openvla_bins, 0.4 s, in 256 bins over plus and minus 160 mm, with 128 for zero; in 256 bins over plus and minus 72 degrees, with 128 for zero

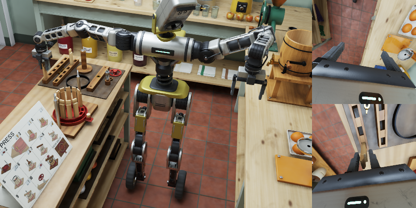R -706 -230 2179, -5 80 60, 96 20 -18, 28. L 394 -43 1507, -5 80 60, 98 17 -14, 110. Base. Camera 1273, 5 -80 -60

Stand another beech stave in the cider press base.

128 131 130 128 128 128 65 128 128 128 128 128 128 255 128 128 128
